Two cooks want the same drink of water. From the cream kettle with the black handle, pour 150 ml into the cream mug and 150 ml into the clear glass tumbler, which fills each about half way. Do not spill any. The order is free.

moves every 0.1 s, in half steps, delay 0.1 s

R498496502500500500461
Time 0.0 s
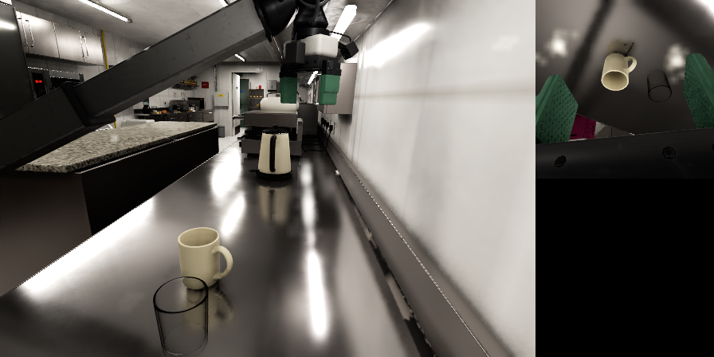C516 R520503389500600500563500422094e497464391

R498500508
R497508516500502496500
R492522530502504492500
R486534547503506488500
R483544567505508484500
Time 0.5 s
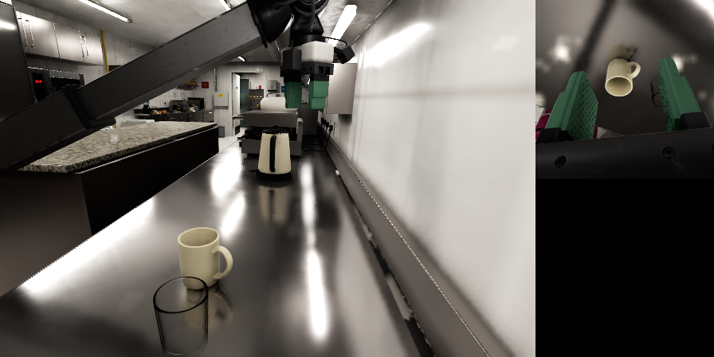C516 R519508395505600501561498421055e494468395

R480552583505510480500
R477552595505510478500
R475548603507510476500
R473542606507512474500
R471536608507514472500
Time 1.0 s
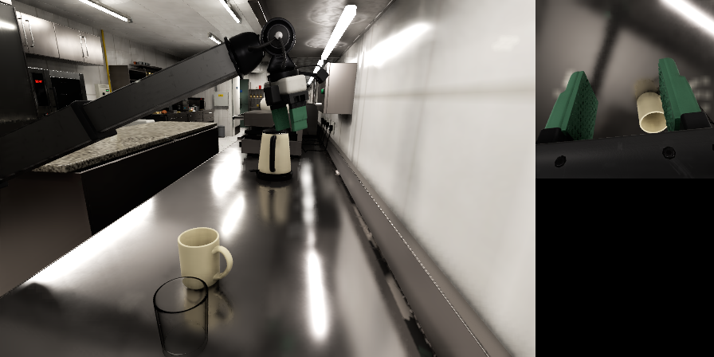C516 R514521418525597505552491415055e479482415

R472528610507514472500
R472522610509512474500
R472520610509512474500
R470520610509512472500
R470522610507512472500
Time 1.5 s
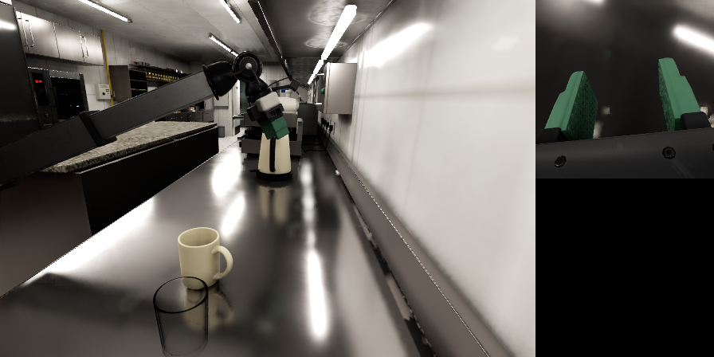C516 R507527443545589506540486410055e464491434

R469522608507512474500
R471522608507512474500
R471522608509514472500
R471524608509514472500
R471524608509512472500
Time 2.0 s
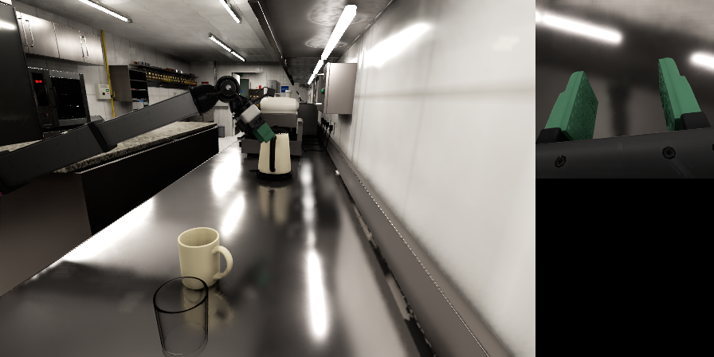C516 R499533473568573505524484404055e444505464

R472522610507512474500
R472522610507512474500
R471520608507512474500
R471522608507512472500
R474520610509514472500
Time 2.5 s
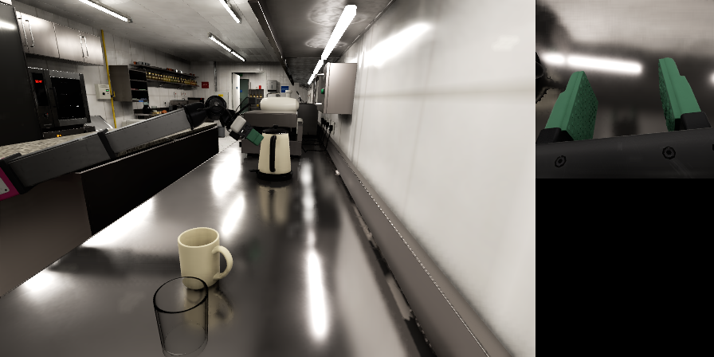C516 R492539500584555500510485402055e430519490

R476518609509514472500
R479518607507514474500
R481520607507512474500
R487516597507510476500
R490516583507510478500
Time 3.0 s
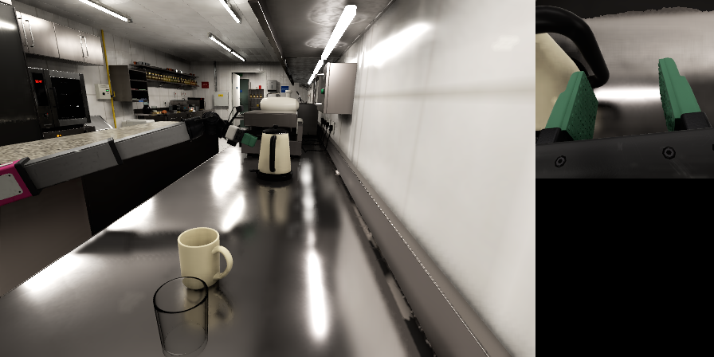C516 R487545527594534493496491401055e421533518

R495508560505508484500
R498506540501506490500
R499502520
R498500508500500498500
R500498500
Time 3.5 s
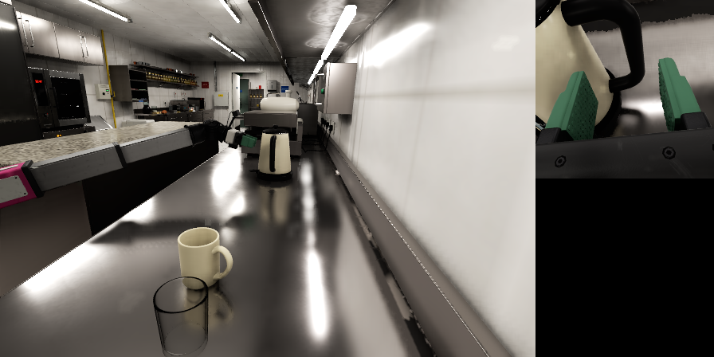C516 R486546536596526489490493401055e420538528

hold
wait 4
R502498498
hold
hold
hold
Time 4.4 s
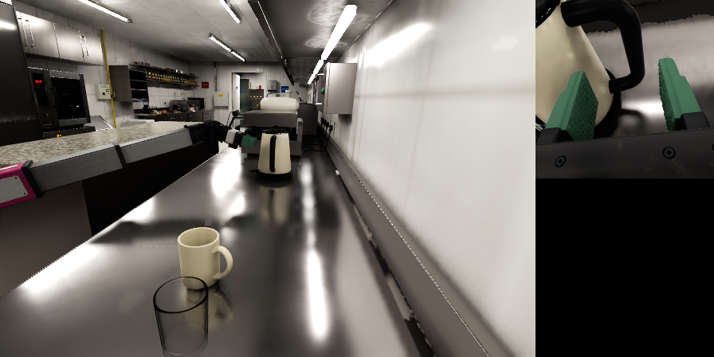C516 R486546536596526489491494401055e420538528

R508502496
R518506491
R539514488
R559520485
R577524486
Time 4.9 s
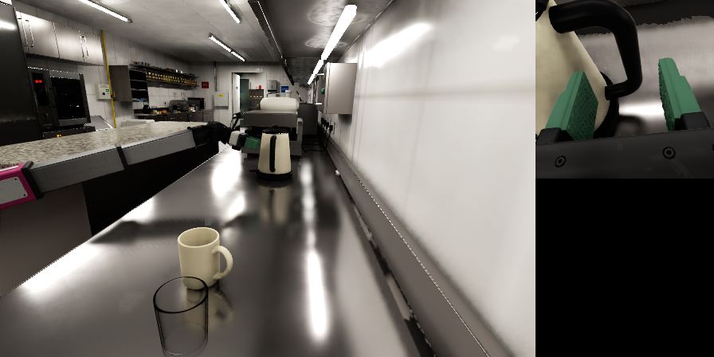C516 R494549534596526489491494401055e426540526

R581524486
R574520490
R556514493
R538508496
R526504497
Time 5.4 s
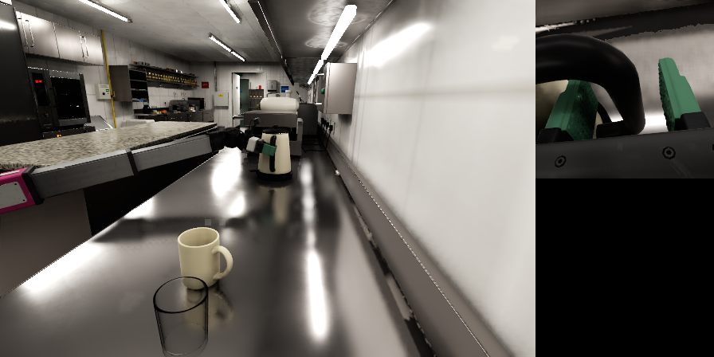C516 R510554531596526489491494401055e442544524

R514502499
R504500500
hold
R498498500500500500460
R500498500500500500460
R500498500500500500460
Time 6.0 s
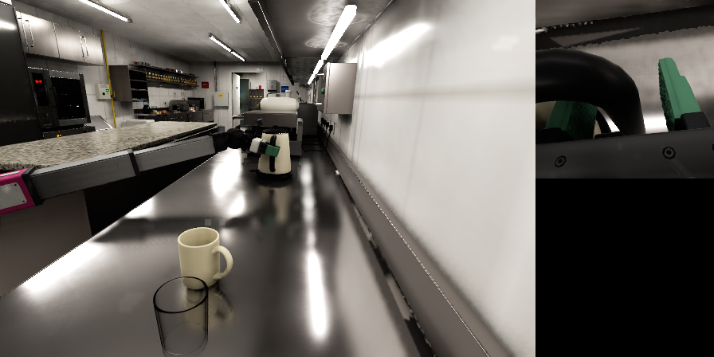C516 R512554531596526489491494401047e444545524

R500498500500500500468
hold
hold
hold
hold
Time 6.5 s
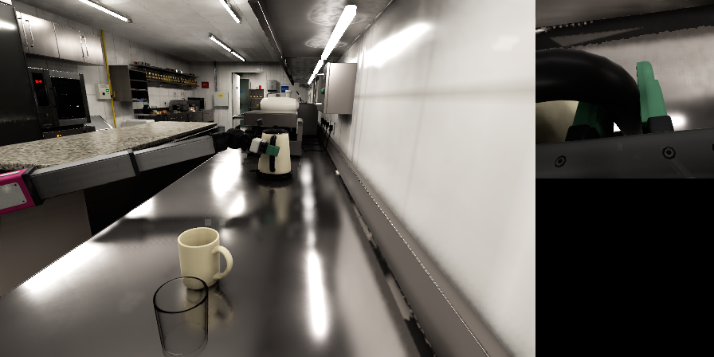C516 R512554531596526489491494401023e444545524

hold
hold
R498498502
hold
hold
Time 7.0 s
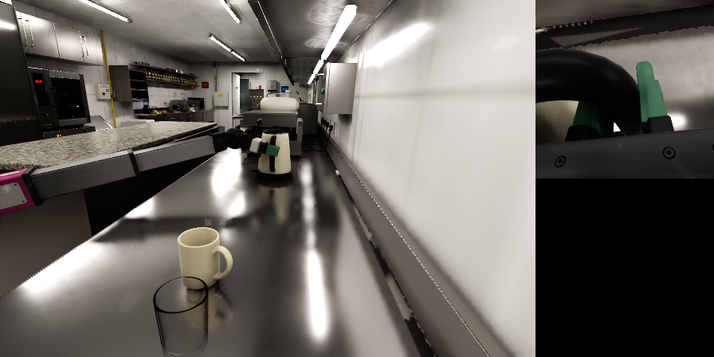C516 R512554531596526489491494401023e444545524

R498490502
R498482502
R500466498
R502454492502498500500
R503448478506496500500
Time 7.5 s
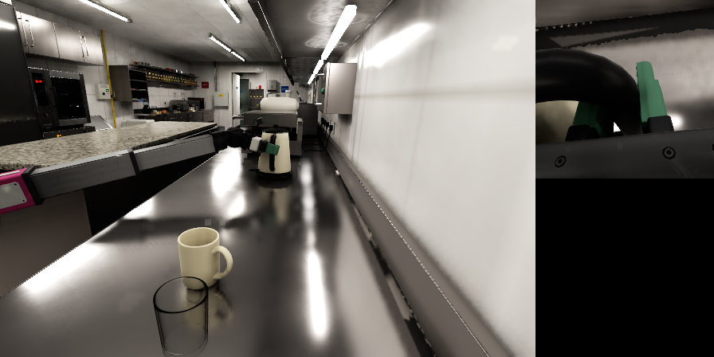C516 R512552531596526489491490401023e444543525

R504450464506494500500
R505450444504492500500
R508454427500488500500
R511458409498486500500
R513464401496484500500
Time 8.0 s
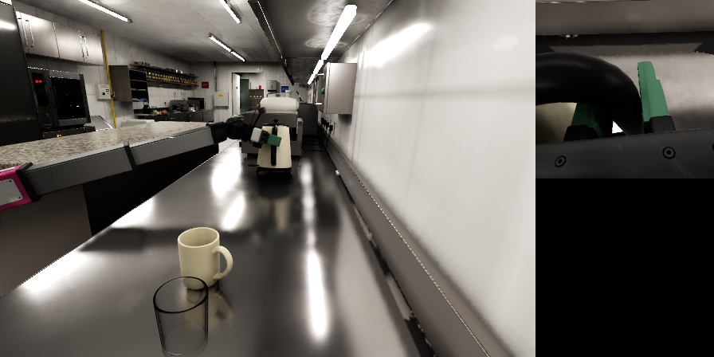C516 R514541518596526494498484401025e445532507

R515468393494484498500
R514470391494484498500
R514474391492484498500
R513474393496482500500
R512476391496482500500
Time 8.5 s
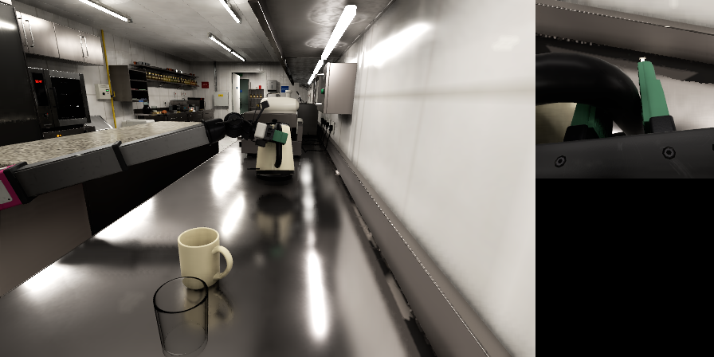C516 R518535491597524505512471405025e448528477

R510474391496484500500
R510476391494484498500
R511478393494482498500
R509478393492482498500
R509476395492482496500
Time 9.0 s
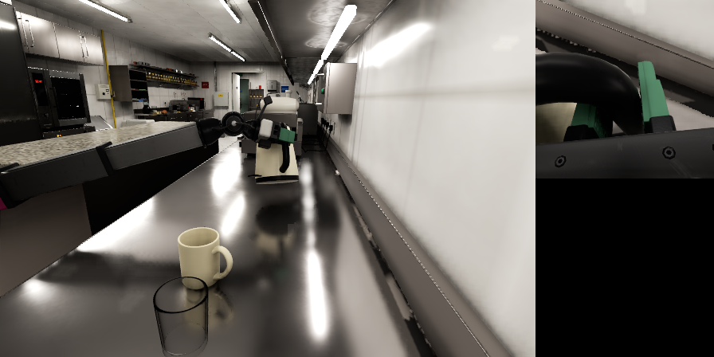C516 R521531463596523518526460412025e451525446

R507476396494484496500
R507476396494484496500
R503476396492484496500
R503476396492482496500
R501478396492482496500
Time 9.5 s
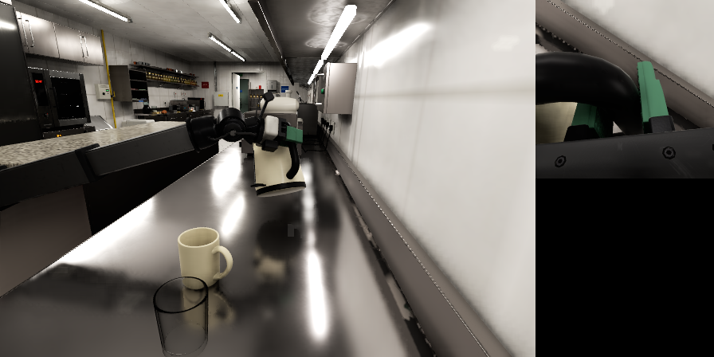C516 R523527436593521529536448423024e454522417

R501478398492482496500
R501478398492482494500
R501478398492484494500
R499480398492484492500
R497480398492484492500
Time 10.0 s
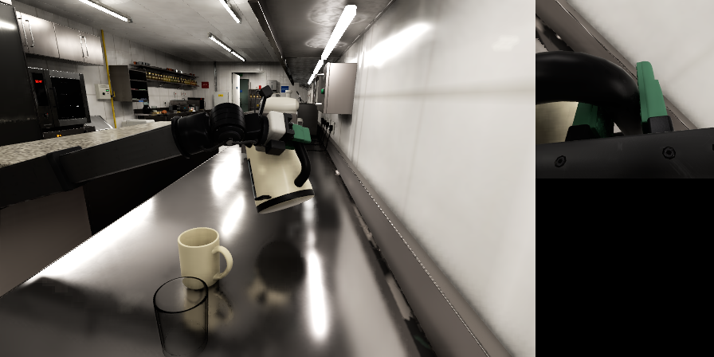C516 R524523409589520542544437436023e457519387

R495480396494482492500
R495480396492482492500
R493482396492484492500
R493482396491484490500
R491484396493484490500
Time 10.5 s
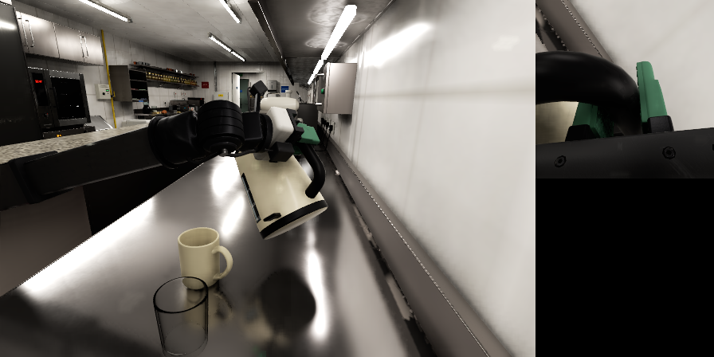C516 R523521382583517553547427451023e459518358

R491486396493484490500
R489488396491482490500
R487488395491482488500
R484490393491484488500
R484494393493484488500
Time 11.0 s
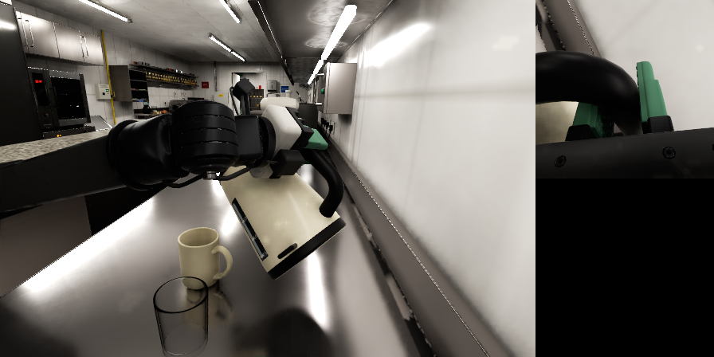C516 R520519355575514565545418465023e461518328

R483496395493484488500
R483496401493484488500
R481496413493486488500
R484498423495488490500
R485500439498490492500
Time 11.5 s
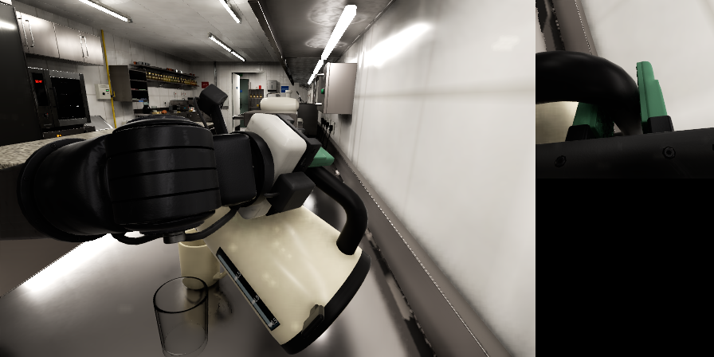C516 R516520330566511574540412477023e461520302

R488498453498492494500
R492496470
R495494482498498498500
R498494494
hold
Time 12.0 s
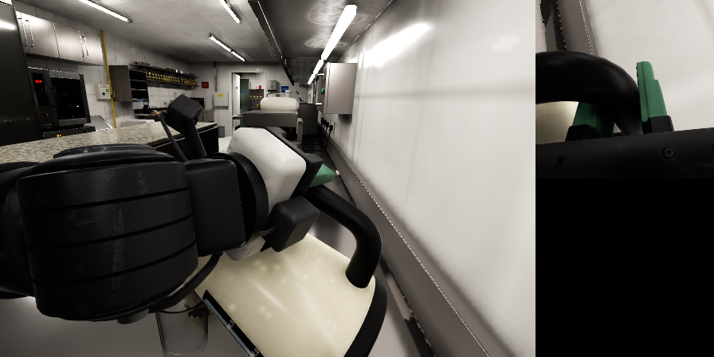C516 R514522320563510577538410480023e461521293

R498492502498498498500
R498492502
hold
R498492502498500500500
hold
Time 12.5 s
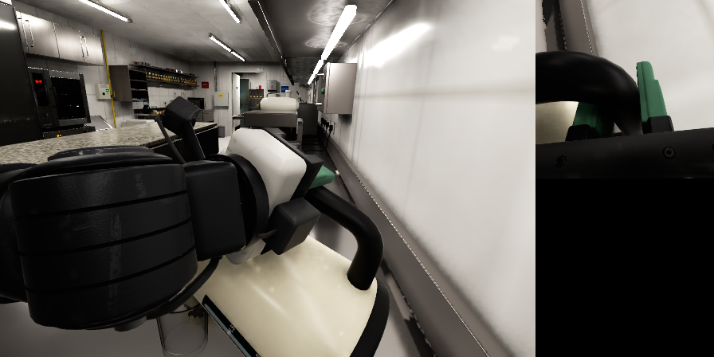C516 R514522319562510577538409481023e461521293

hold
hold
R500492502498500498500
hold
hold
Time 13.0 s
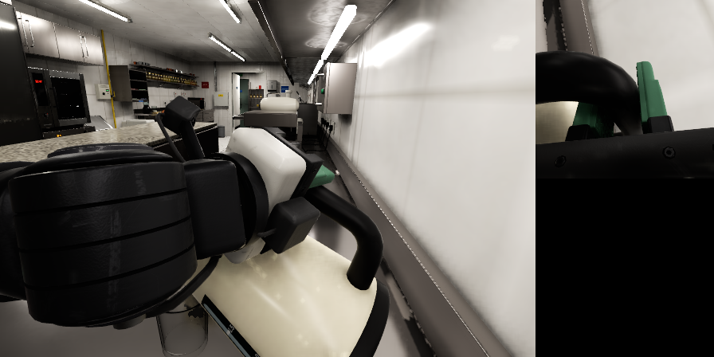C516 R514522319562510577537409482023e462521293

hold
hold
R498492502
hold
hold
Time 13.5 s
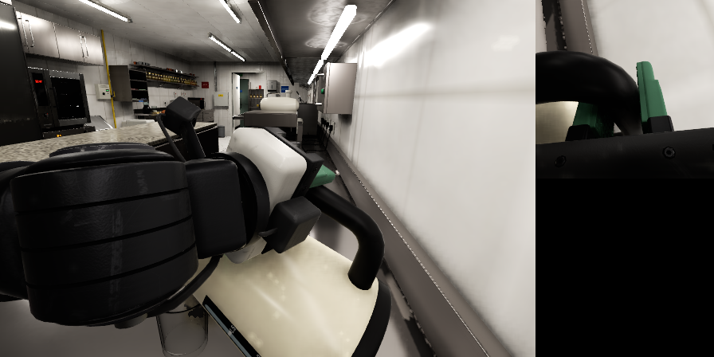C516 R514522319562510577537409482023e461521293

hold
hold
hold
hold
hold
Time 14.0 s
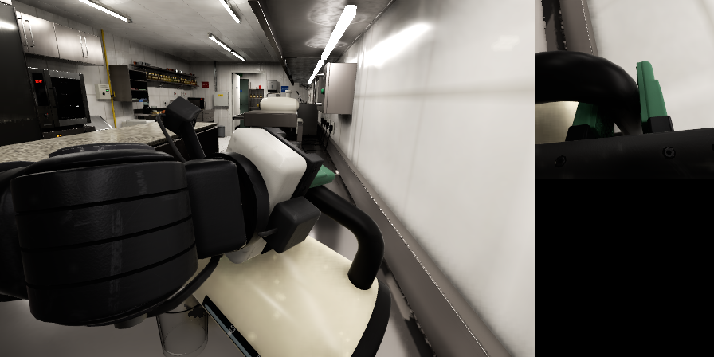C516 R514522319562510577537409482023e461521293

hold
R492492504498500496500
R486492507496500494500
R481490511493498490500
R477488513491498486500
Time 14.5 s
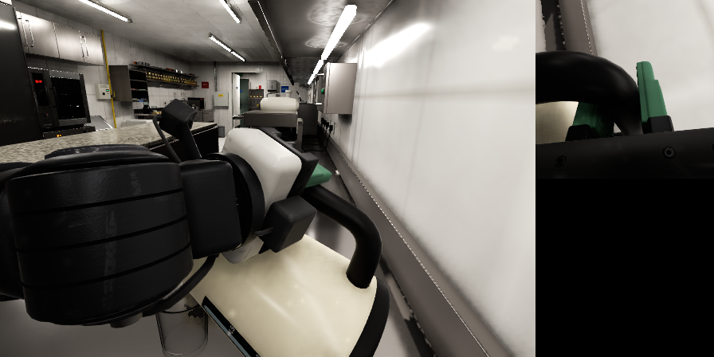C516 R512522320563510577535408484023e459521294

R475486513491496486500
R475486513493496486500
R479484511493498488500
R481484511493500488500
R484482509493500490500
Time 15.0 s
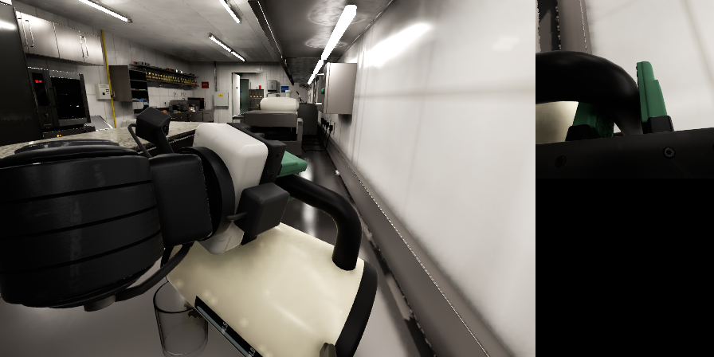C516 R507520323562508578525404490023e454521296

R486484509495498490500
R488484507495498490500
R488486507495500490500
R490486507495500490500
R490486507496500492500
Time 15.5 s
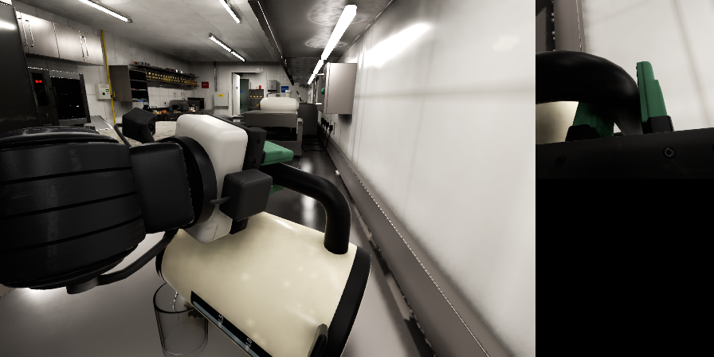C516 R504518324562506578518402493023e452520297

R492488504496500494500
hold
R498490502
R498490504498500496500
R496490504
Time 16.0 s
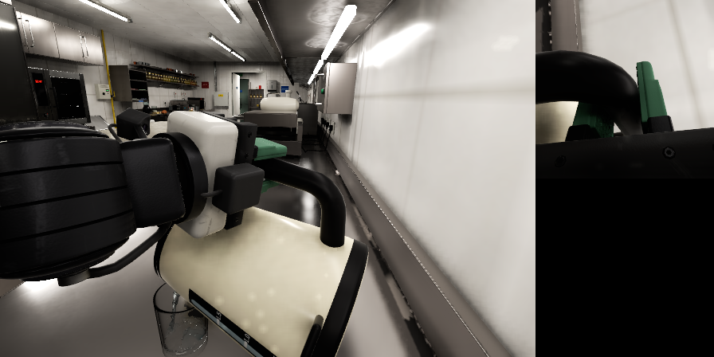C516 R503517325562506578516402494023e451520298

R496492504498500494500
R496490502
R496490502496500496500
hold
R498492502498500496500
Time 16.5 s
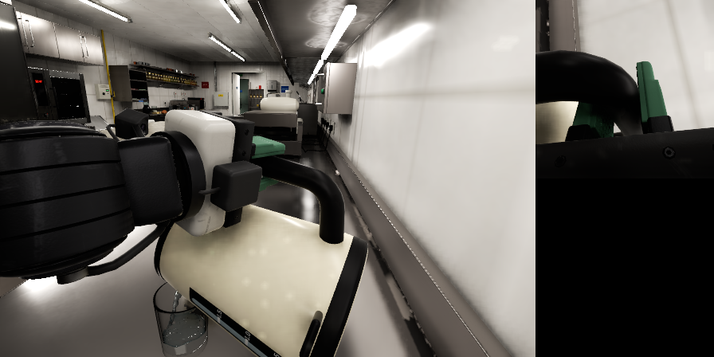C516 R502517325562506578515401495023e450519298

hold
hold
hold
hold
hold
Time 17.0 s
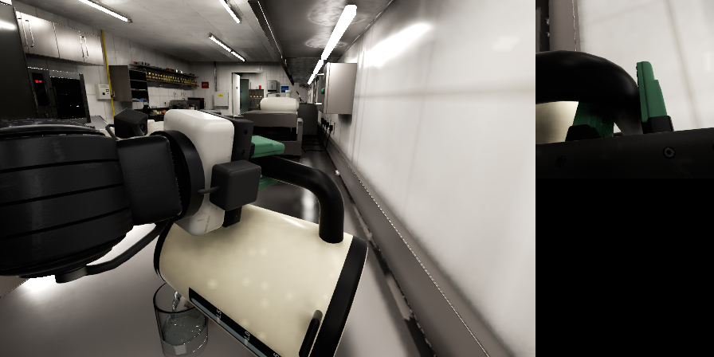C516 R502517325562505578514401495023e450520298

R498492504
R498490506
hold
hold
hold
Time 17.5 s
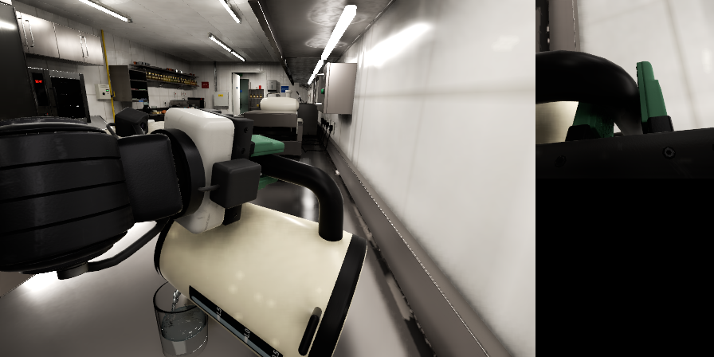C516 R502517325562505578514401495023e450519298

hold
hold
R496492502498500496500
hold
R496490504
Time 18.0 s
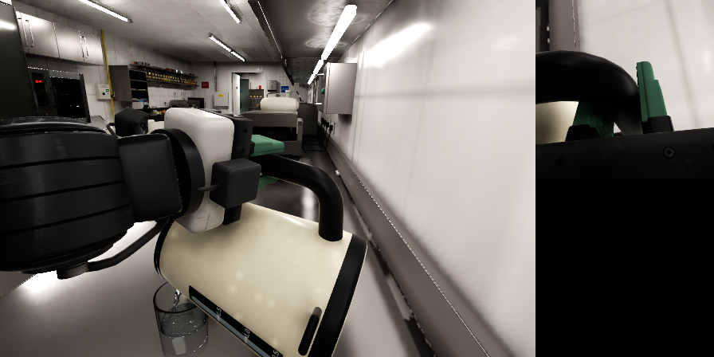C516 R502517325562505578514401495023e450519298

R498490504496500496500
hold
R498494502498500496500
hold
hold
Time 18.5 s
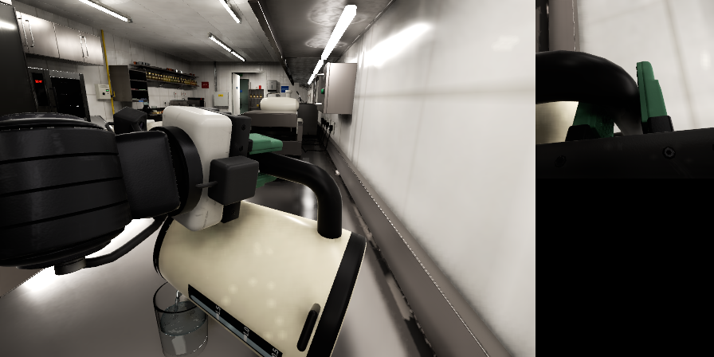C516 R502517326562505578513401495023e449519299

hold
hold
hold
hold
hold
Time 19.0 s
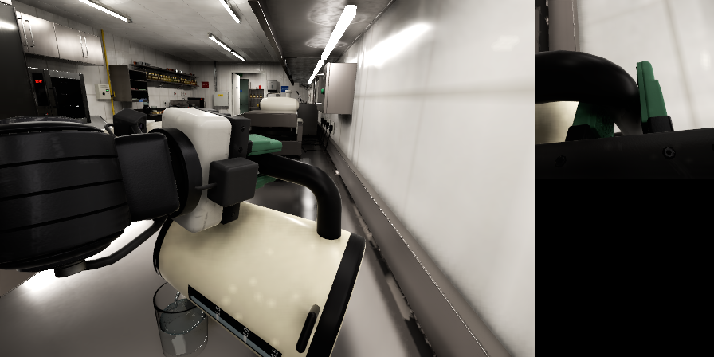C516 R502517326562505578513401496023e449519299

hold
hold
hold
hold
hold
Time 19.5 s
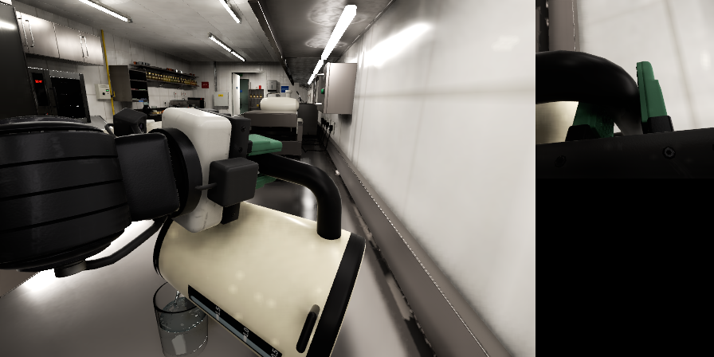C516 R502517326562505578513401496023e449519299

hold
hold
hold
hold
hold
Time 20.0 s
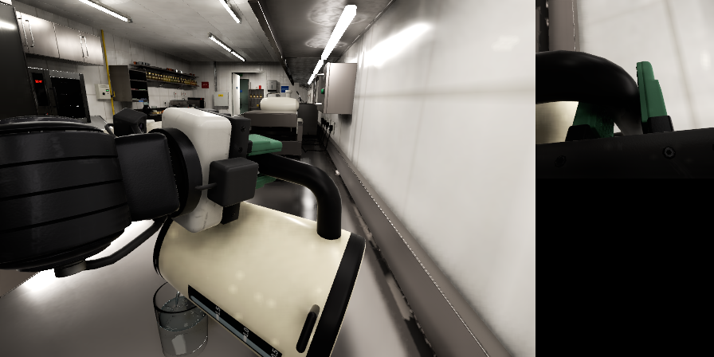C516 R502517326562505578513401496023e449519299

hold
hold
R500492500
R504494500500500500500
R508498498500500502500
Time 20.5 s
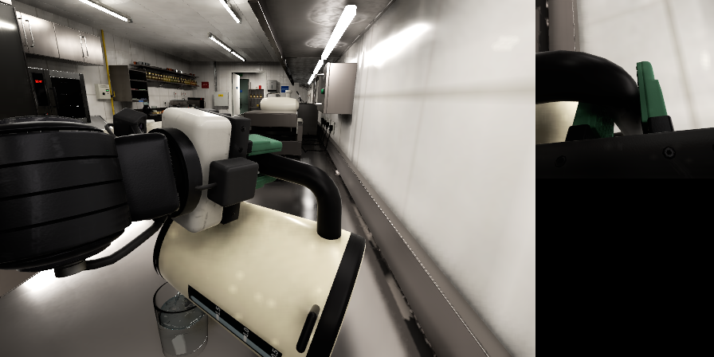C516 R502517325562505578514401495023e450519298

R514502495502500508500
R520506491505500510500
R526508491507500514500
R527510489507500514500
R524506491505500514500
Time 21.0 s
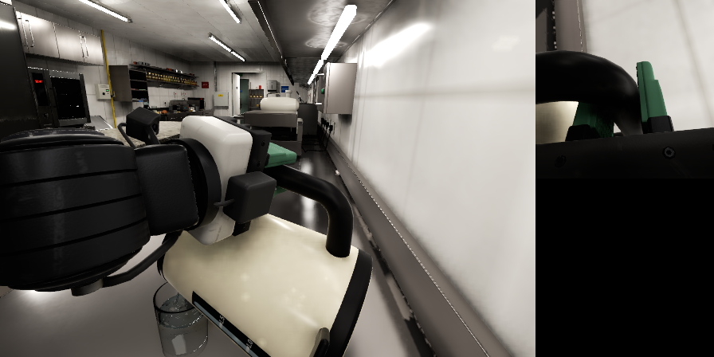C516 R507520323562508578525404490023e456521296

R518502493505500512500
R512496503502500508500
R507492512500500504500
R503488528
R502484542500500500500
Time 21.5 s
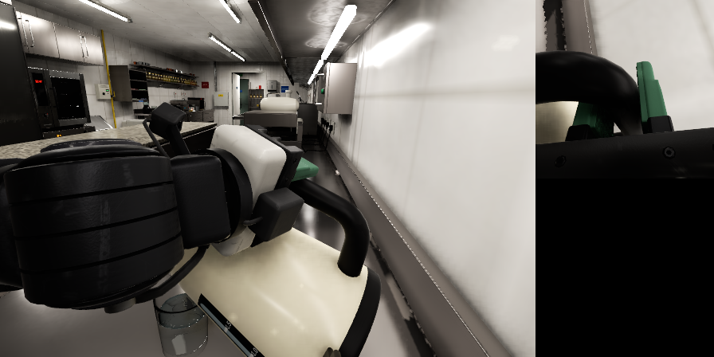C516 R510521323561510579533406487023e459521296

R501482560
R498480572
R495484588
R489488597500500500500
R485494593
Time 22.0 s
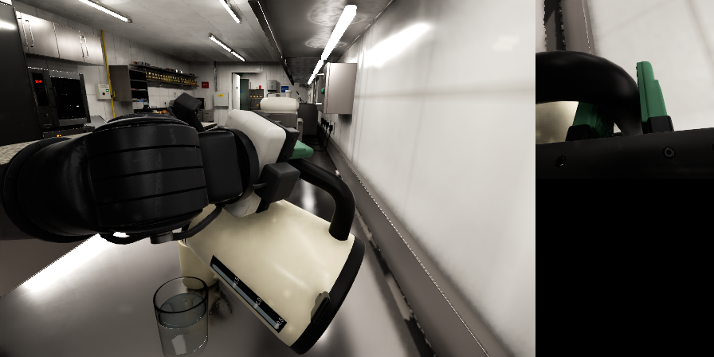C516 R511519340561510579533407486023e458519314

R482498581
R485500563
R487500551
R490496535
R493494522
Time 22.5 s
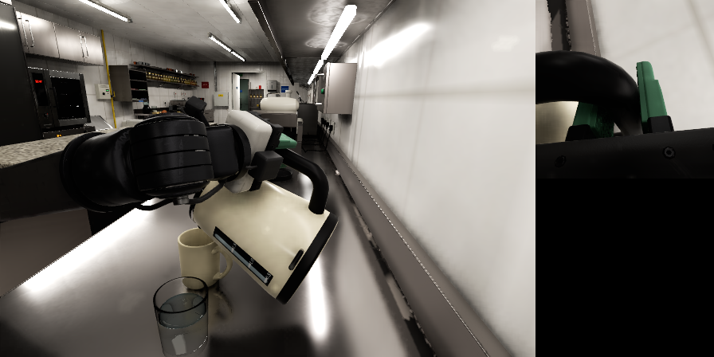C516 R507520358561510579533407486023e454521328

R497492512
hold
hold
hold
hold
